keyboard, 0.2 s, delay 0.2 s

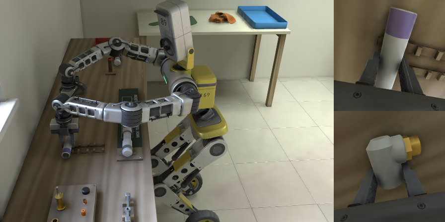R -460 926 1532, 0 100 0, -11 0 -99, 40. L -404 922 1220, 1 100 0, 99 -1 11, 32. Base. Camera 953, 1 52 85, 100 -2 0

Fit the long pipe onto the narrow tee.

R> d9 r13 w8 k6 q3 l2 x40 L> d13 r35 w24 x32
